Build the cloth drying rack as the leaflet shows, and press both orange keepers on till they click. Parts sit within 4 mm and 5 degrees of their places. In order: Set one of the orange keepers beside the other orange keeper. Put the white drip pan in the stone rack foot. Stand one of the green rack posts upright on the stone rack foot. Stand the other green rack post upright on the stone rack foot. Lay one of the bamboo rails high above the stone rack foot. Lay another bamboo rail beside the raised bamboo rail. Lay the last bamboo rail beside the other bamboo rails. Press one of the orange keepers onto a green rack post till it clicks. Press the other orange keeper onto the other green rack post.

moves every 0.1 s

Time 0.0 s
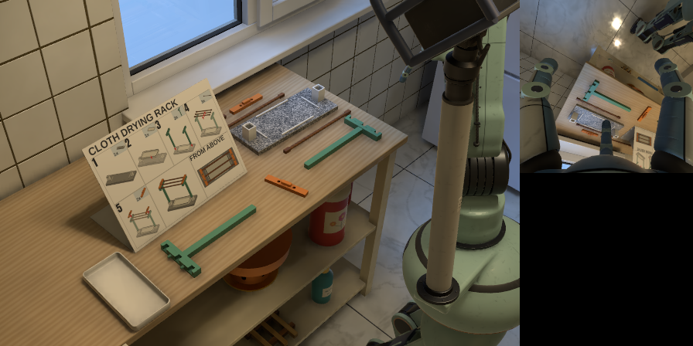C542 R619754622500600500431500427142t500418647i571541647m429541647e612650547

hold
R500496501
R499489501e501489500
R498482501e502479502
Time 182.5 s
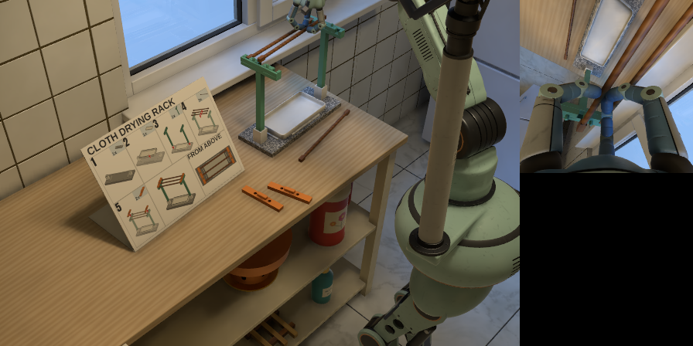C542 R533743674491599505426490566005t500483632i506504632m494504632e583665598

R501502500499500501500
R502503500
R503504500498499502500
R502505500
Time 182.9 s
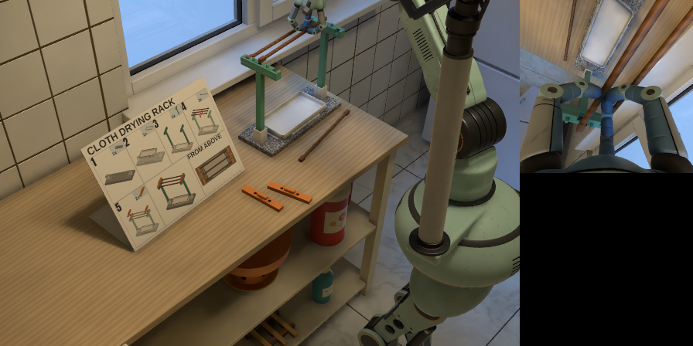C542 R534744674489599503426490566005t500483632i506504632m494504632e584665599

R502505500499500501500
R501505500
R500505500
R500505499
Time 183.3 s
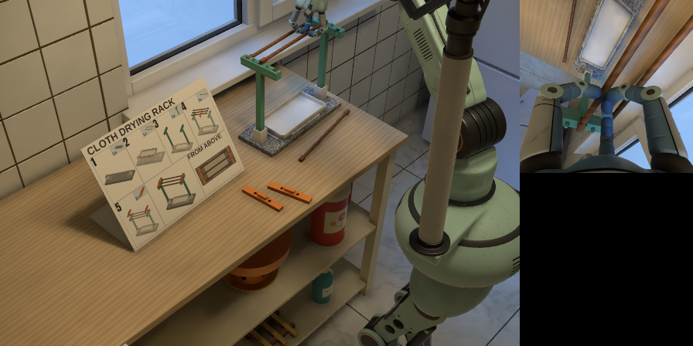C542 R534747674488599502426490566005t500483632i506504632m494504632e584666599

R500504499
R500504500
R500505500
R500505500
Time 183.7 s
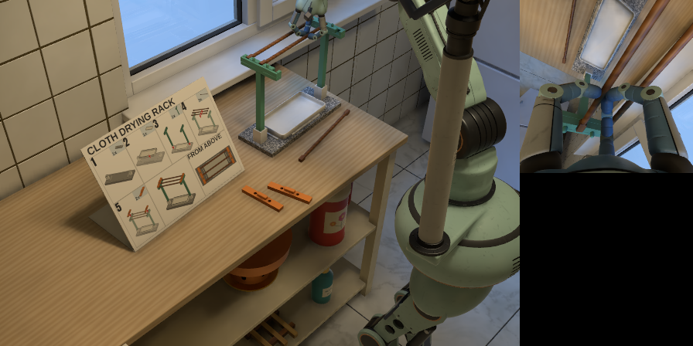C542 R534749673488599502426490566005t500483632i506504632m494504632e584666599

R500504500
R500503500
hold
R500500500
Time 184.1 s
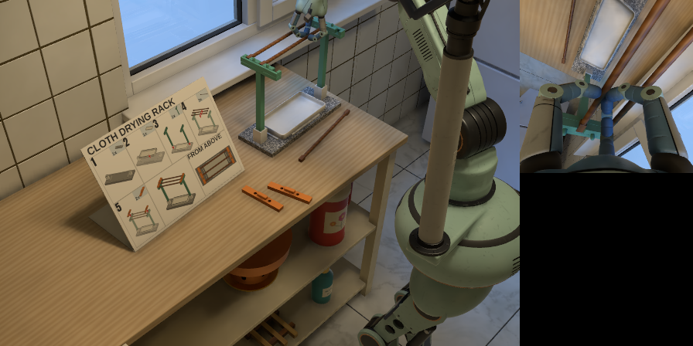C542 R534750673488599502426489566004t500483632i506504632m494504632e584666600

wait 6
Rt500504498i497497497m503497497
Rt500501499i504501499m496501499
Rt500498500i510505500m490505500
Rt500497500i511505501m489505500
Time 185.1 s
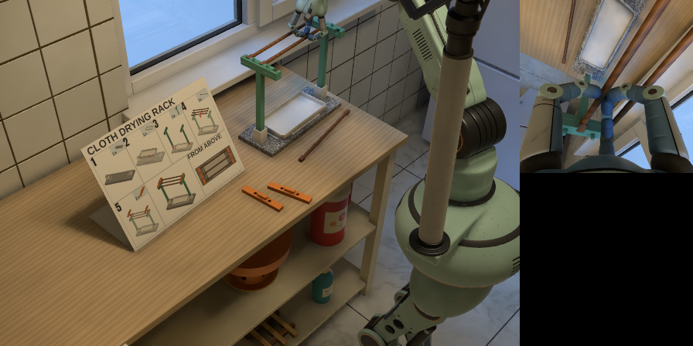C542 R534750673488599502426490566009t500483632i509506631m492506631e584666600

Rt500497500i510505501m489505501
Ri505503501m494503501
Rm498501500
hold
R500499500m501500500
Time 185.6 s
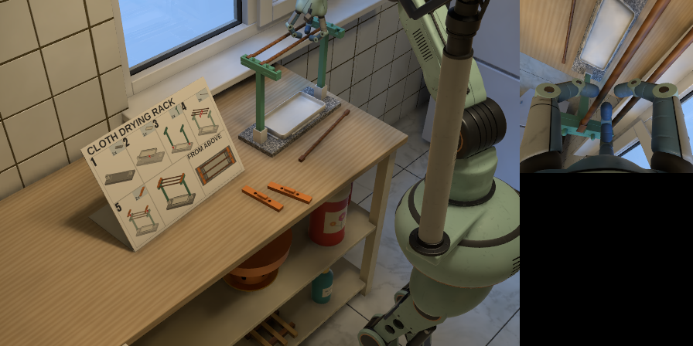C542 R534750673488599502426490566025t500480632i518510632m482510632e584666600

R500497499t500498500i501501500m499501500
R503494494
R508491487
R513495478499499499500
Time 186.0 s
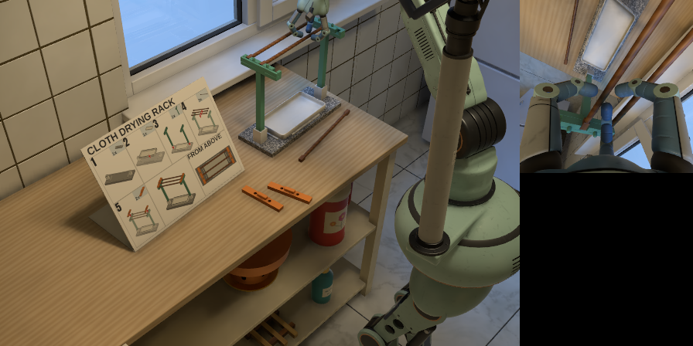C542 R536747671488599502426489566027t500478632i519511632m481511632e586663597

R517504470499498499500
R517519466500498498500
R515532466500498498500
R512542470499497497500
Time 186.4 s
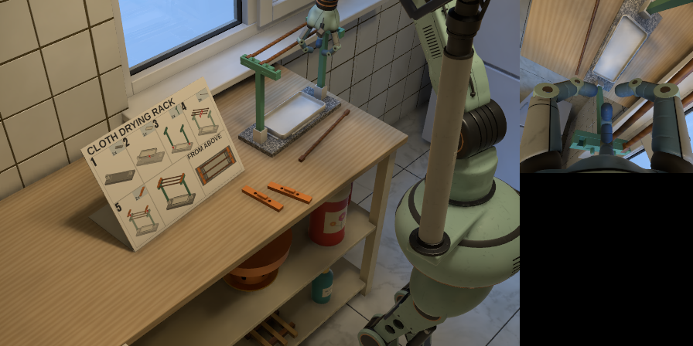C542 R543755657490599502424491564028t500478632i519511632m481511632e589655589

R508546476499497497500
R504548481499497498500
R503549483500497498500
R502551485500497497500
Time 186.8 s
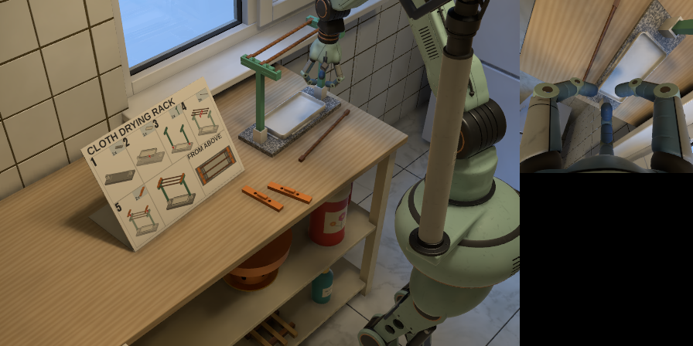C542 R546776647494600501420495560028t500478632i519511632m481511632e585658591

R500554486500497497500
R500554486499497498500
R500551487499498498500
R500545488500498498500
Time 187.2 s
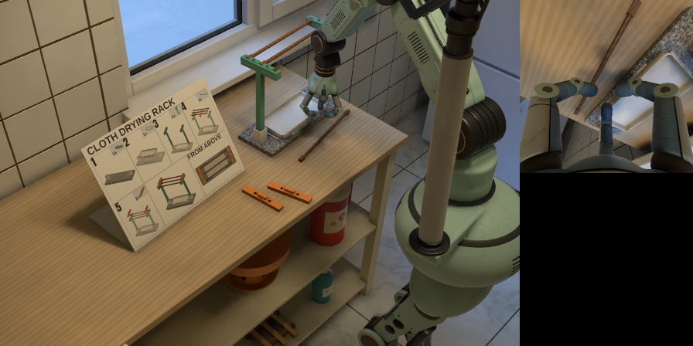C542 R546800642498600499418499557028t500478632i519511632m481511632e578669598

R500538490500498499500
R500526493500499499500
R500514496
R500505499
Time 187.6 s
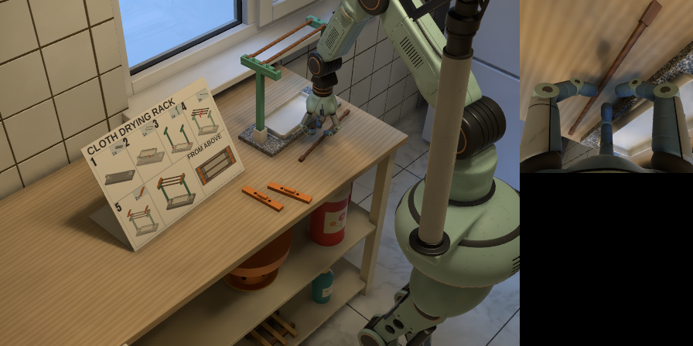C542 R546812638500600499417500556028t500478632i519511632m481511632e573676602

hold
hold
R500500500
R500501500
R500503500
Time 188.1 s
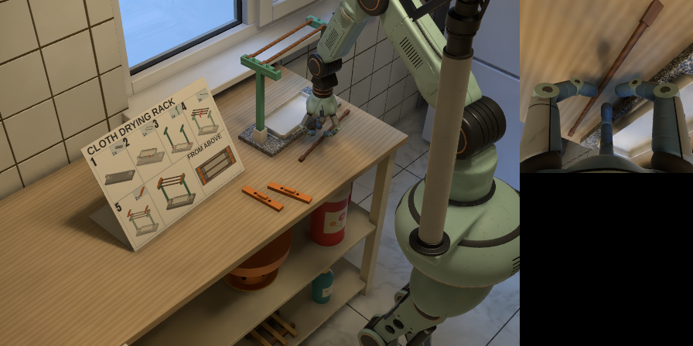C542 R546812638500600499417500556028t500478632i519511632m481511632e573676602

R500505501
R500505501
R500505501
R500505501501500500500
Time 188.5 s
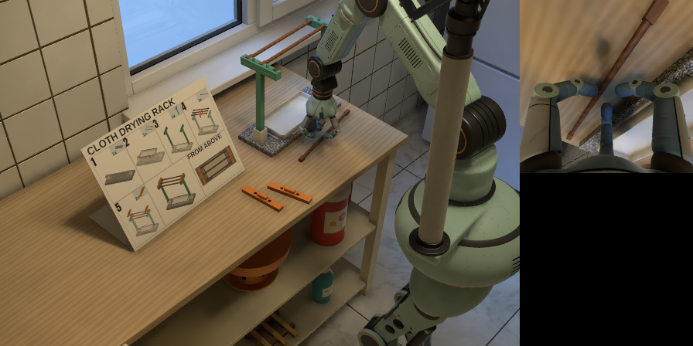C542 R546815639500600499417500556028t500478632i519511632m481511632e573678603

R500505501
R499505500
R499506500
R500506501
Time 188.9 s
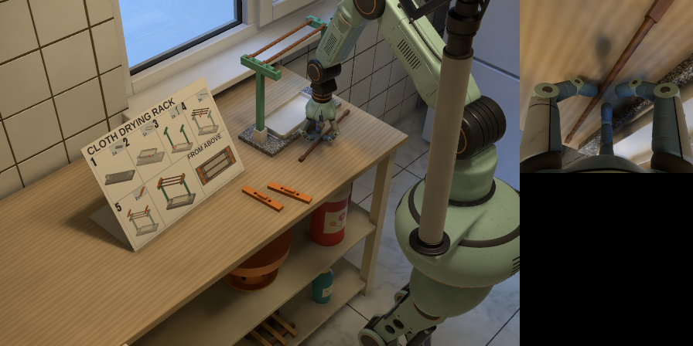C542 R546817639500600500417500556028t500478632i519511632m481511632e572680604

R500505501
R500505500
R500505499
R500505500
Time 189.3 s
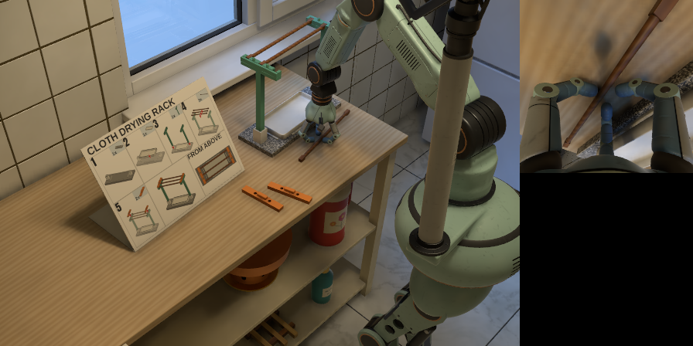C542 R546819639500600500417500556028t500478632i519511632m481511632e571681604

R500506500
R500506500
R500500500
Rt500500501
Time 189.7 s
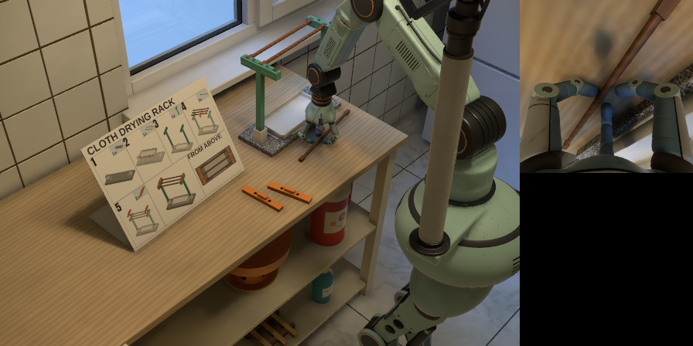C542 R545820639500600500417500556028t500478632i519511632m481511632e571682605

Rm500500501
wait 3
Rt500504500i497498500m503498500
Rt500505500i496497500m504497500
Rm504497500
R500501499t500504500i496497500m504497500
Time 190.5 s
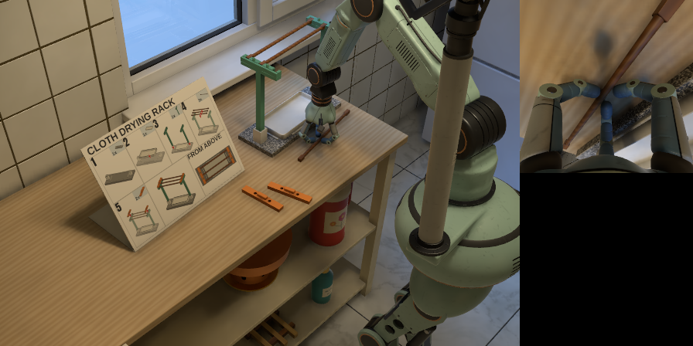C542 R546820639500600500417500556020t500482632i516509632m484509632e571682605

Rt500503500i496498500m504498500
R500501500t500503500i496498500m504498500
Rt500498500i496498500m504498500
Ri496497500m499500500
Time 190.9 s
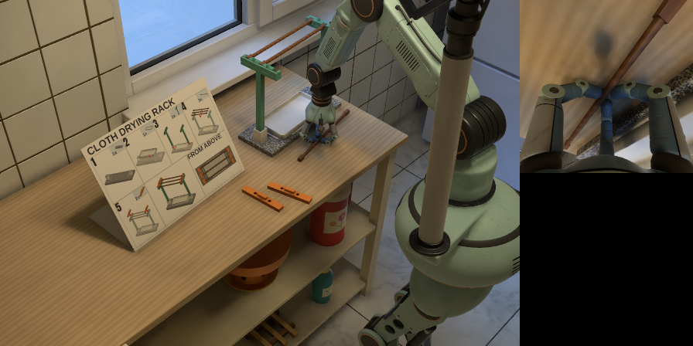C542 R546820639500600500417500556013t500484633i512508633m488507633e571682605

Ri496497500
Ri496497500
Ri496497500
Ri496497500
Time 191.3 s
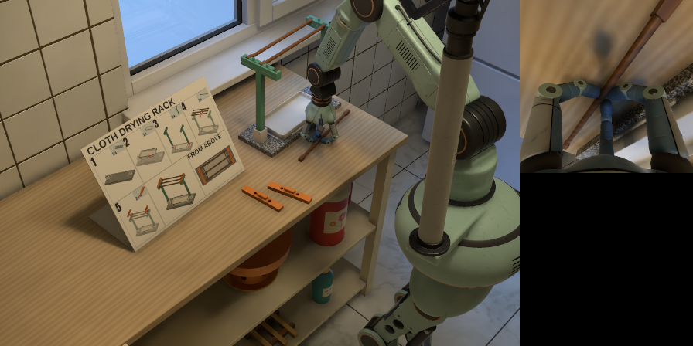C542 R545820639500600500417500556012t500482632i508505633m487507632e571682605

Ri496497500
Rt500502499i499499499m501499499
Rt500504498i498498497m504498497
Rt500506497i495496495m507496496
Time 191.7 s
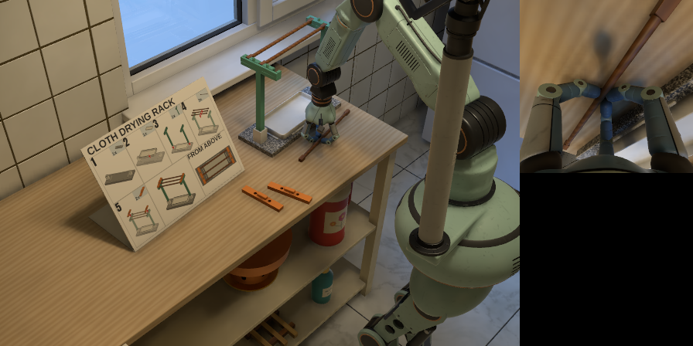C542 R546820639500600500417500556009t500482632i506505632m488506631e571682605

hold
hold
Rt500505498
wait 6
R500499500
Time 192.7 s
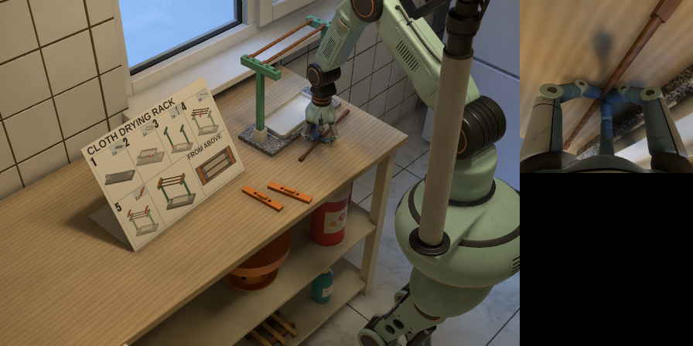C542 R546820639500600500417500556006t500483632i505505631m491505630e571682605

R500498500
R500495500
R500491500
R500488500
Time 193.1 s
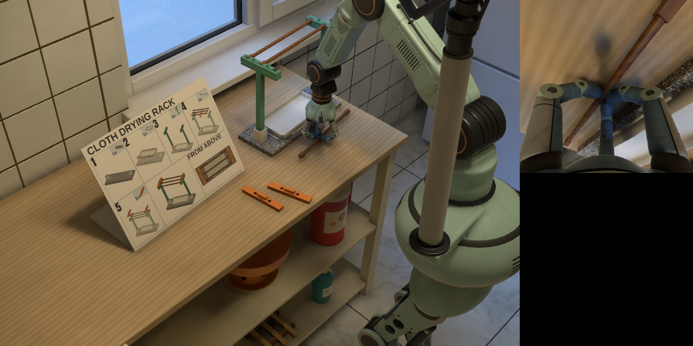C542 R546817639500600500417500556006t500483632i504505631m491505630e572681604

R500487500
R500491500
hold
hold
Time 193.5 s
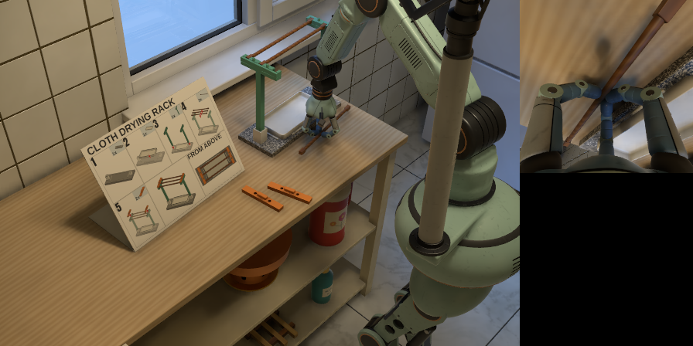C542 R546814639500600500417500556006t500483632i504505631m491505630e573678603

R500497500
R500491500500501500500
R499481498
R498470497500501500500
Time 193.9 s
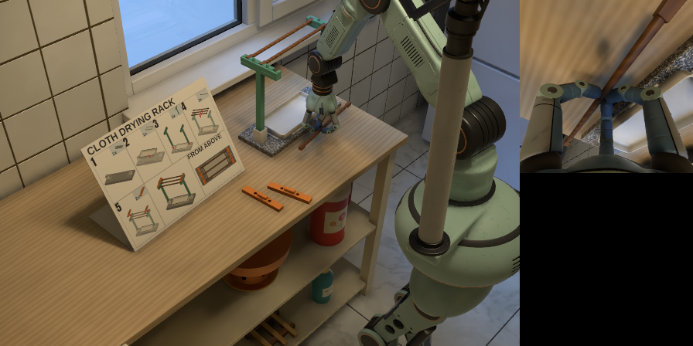C542 R545810639500600500417500556006t500483632i504505631m491505630e574675601

R497457496501502499500
R497449496501502499500
R497448495500502499500
R497447496500502499500
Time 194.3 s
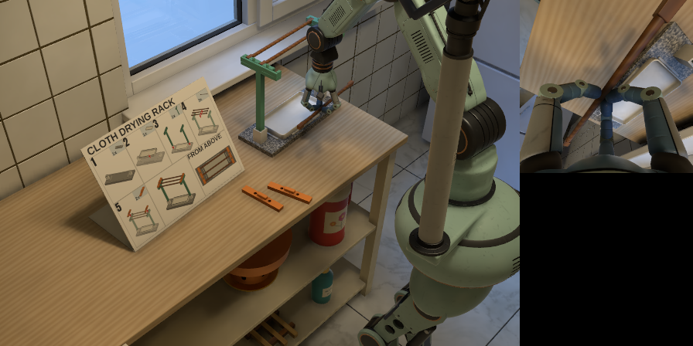C542 R544786636501600502419500559006t500483632i504505631m491505630e579662591

R496447497500502499500
R494444499500503499500
R492444501500503499500
R489445505500502499500
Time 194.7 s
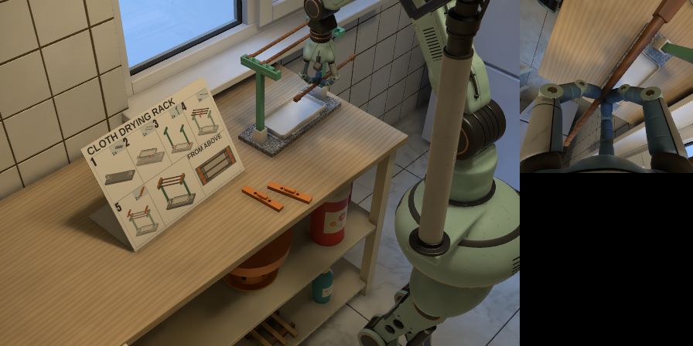C542 R541762636501600502422500562006t500483632i504505631m491505630e586652581

R485449510500502499500
R482454516500502499500
R479466521500502499500
R478478523
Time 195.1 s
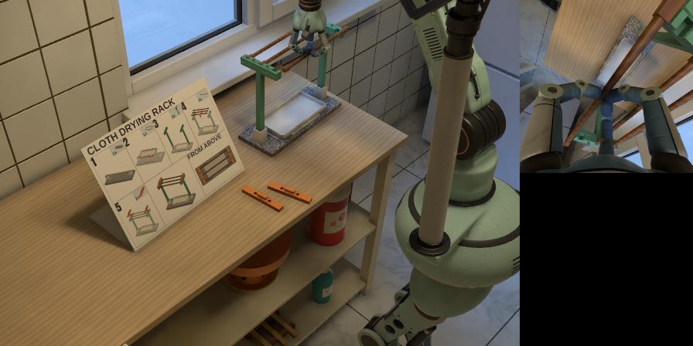C542 R533743643503600502424501564006t500483632i504505631m491505630e586651579

R482491519
R488502513
R494506506
R498505502
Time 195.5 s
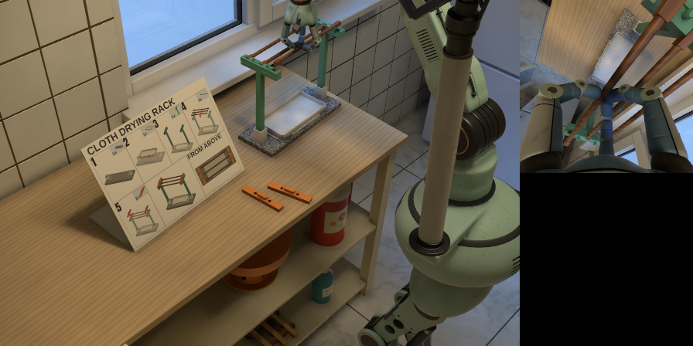C542 R529744648503600502424501564006t500483632i504505631m491505630e582656584

hold
hold
hold
R500501500
R500502500501501500500
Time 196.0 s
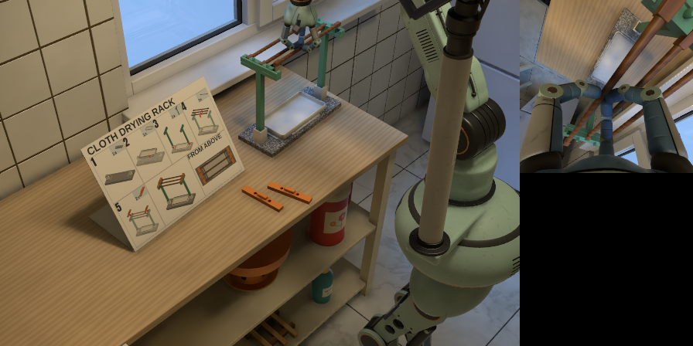C542 R529744648503600503424501565006t500483632i504505631m491505630e581656584

R500504500
R500505500
R499505501499500499500
R499505501
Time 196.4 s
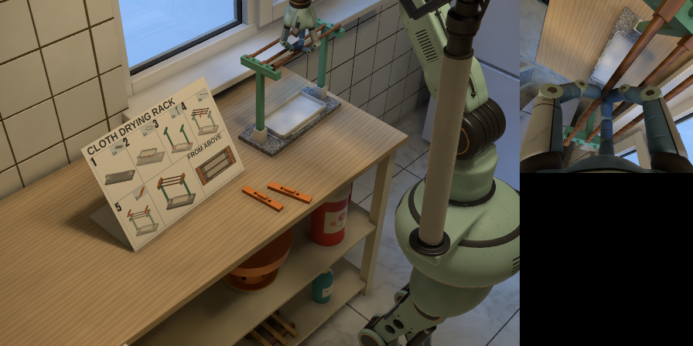C542 R529746648503600503424501565006t500483632i504505631m491505630e581657585

R500505500
R500505500
R500505500
R500505500
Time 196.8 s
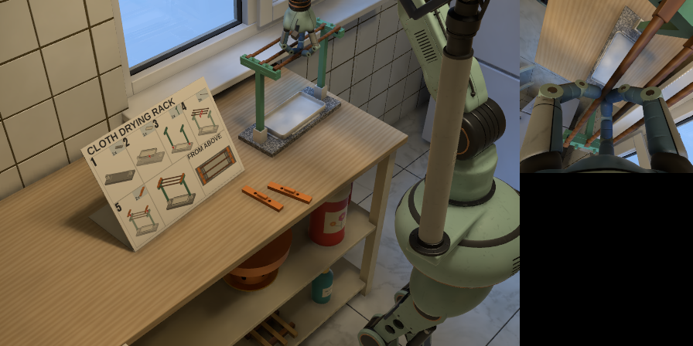C542 R529748648504600502424501565006t500483632i504505631m491505630e580657585

R500505500
R500505500
R500505500
R500504500
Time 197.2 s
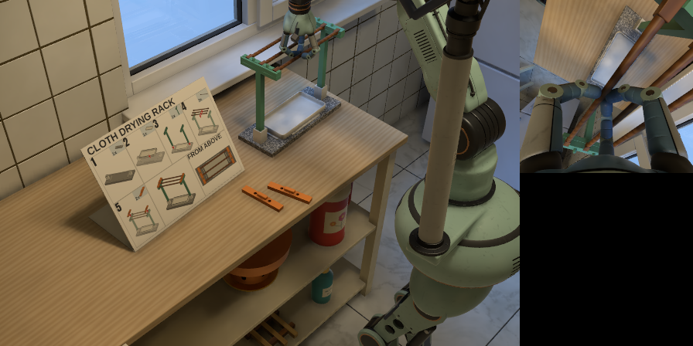C542 R529750648504600502424501565006t500483632i504505631m491505630e580658586

R500503500
R500500500
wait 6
Rt500503498i499497498m500499499
Rt500500499i506501500m496502501
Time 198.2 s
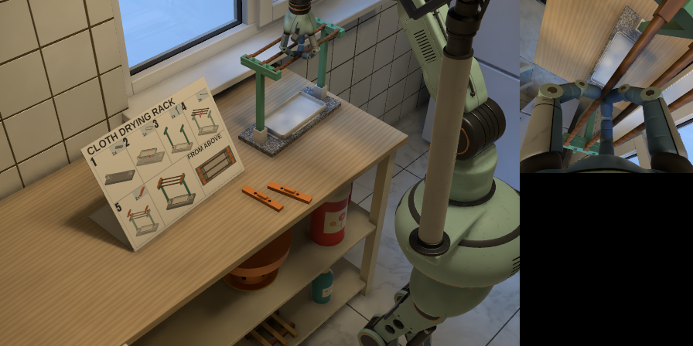C542 R529750648504600502424501565006t500483632i504505631m491505630e580658586

Rt500497501i512504502m492504503
Rt500497501i513505502m492505503
Rt500497501i512505502m493504502
Ri506503501m497502501
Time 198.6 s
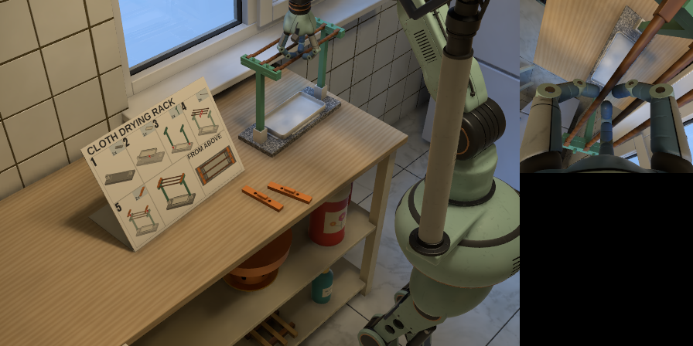C542 R529750648504600502424501565022t500480633i516509633m484510632e580658586

Ri501501500
hold
R500498500
R500496499t500497500i502501500m497501500
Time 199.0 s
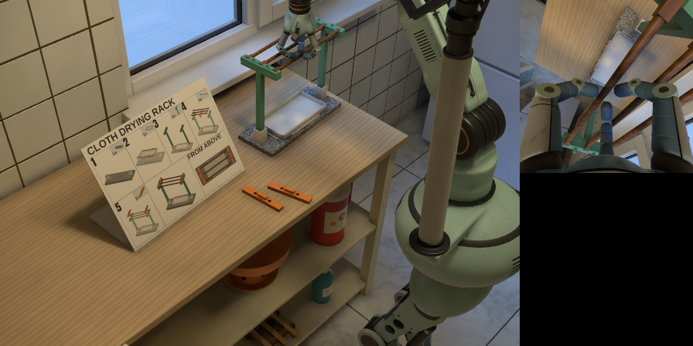C542 R529750648504600502424501565025t500479633i518510633m482510633e580658586

R503491494t500492500i507504500m492504500
R507485487
R510485476
R511491467
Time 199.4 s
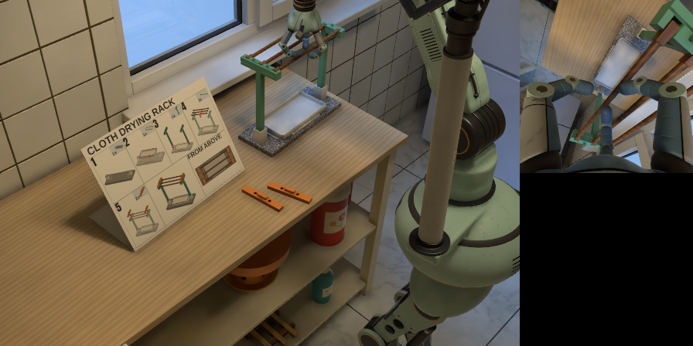C542 R532745640503600503424501565040t500472633i524514633m475514633e584653580

R507503459
R501515455500501500500
R495525457500502500500
R490530460499505500500
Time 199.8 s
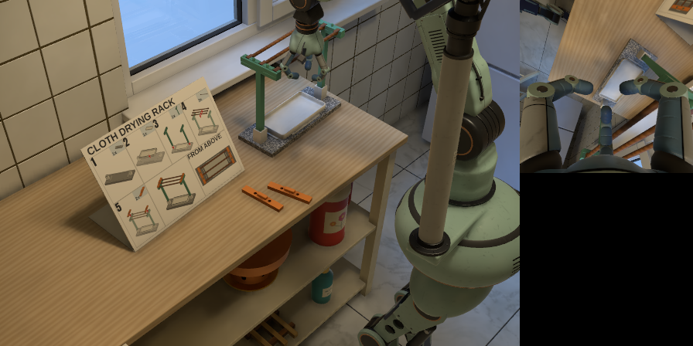C542 R532752622504600503426500567041t500471633i525514633m475514633e587647571

R486535463499511500500
R483538465500518501500
R481541465500527502500
R479543464500533502500
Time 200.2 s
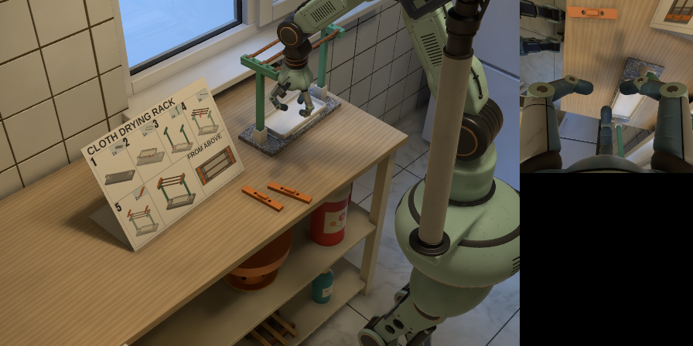C542 R525767608504600502446500584041t500471633i525514633m475514633e579650569

R478544465500536502500
R479544466500536502500
R478545467500536503500
R477546466500537503500
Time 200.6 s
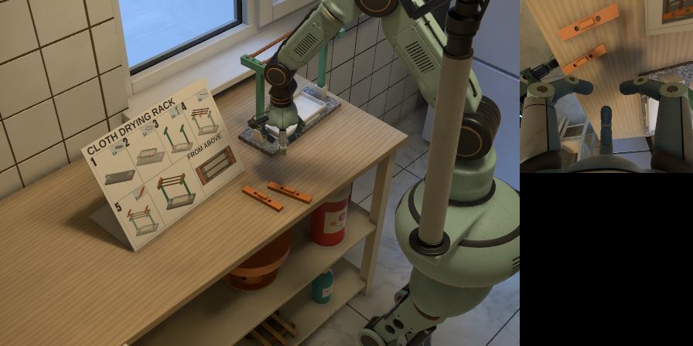C542 R515789591502600501504499600041t500471633i525514633m475514633e566658569

R477546466500537502500
R478543469500534502500
R481537473500530502500
R484531477500526502500
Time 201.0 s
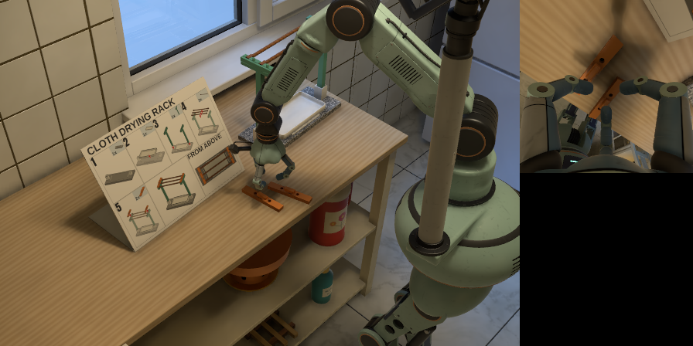C542 R506807578501600501551499586041t500471633i525514633m475514633e551671566

R490521485500517502500
R494512492499509501500
R498504497499504501500
hold
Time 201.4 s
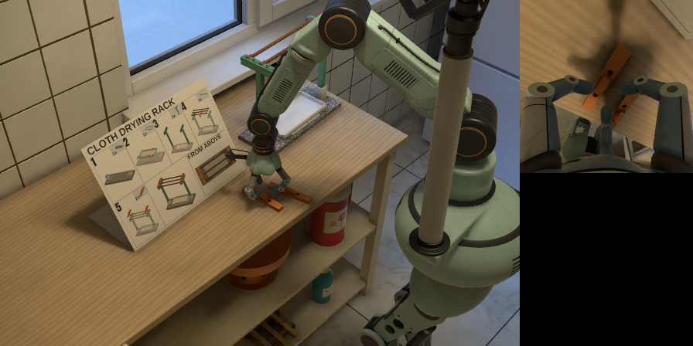C542 R503812574500600500562500579041t500471633i525514633m475514633e547675564

hold
hold
R500501500
R500503500
R500504500
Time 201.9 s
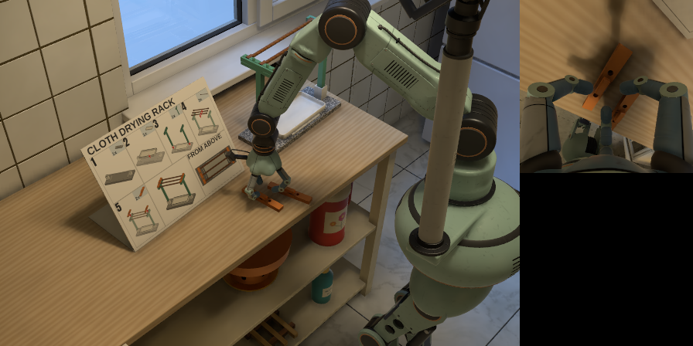C542 R504812574500600500562500579041t500471633i525514633m475514633e547675564

R500504500501501500500
R500504500
R501505499
R501506499
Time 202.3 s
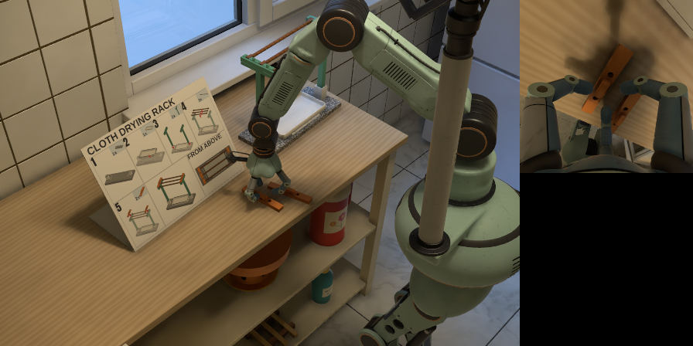C542 R504814574500600501562499578041t500471633i525514633m475514633e546677564

R500506500
R499505500
R500505500
R500505500
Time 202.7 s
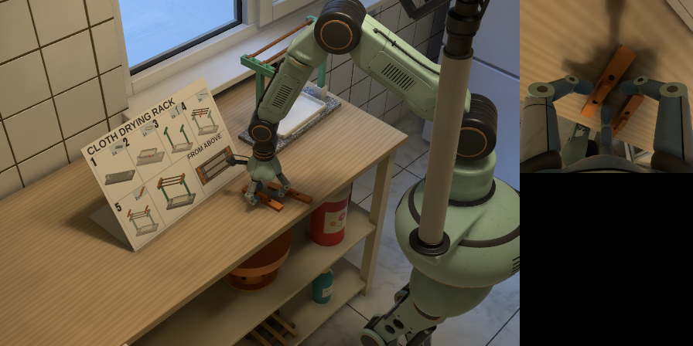C542 R504817574500600501562499578041t500471633i525514633m475514633e545678565

R500505500
R500505500
R500505500
R500505500
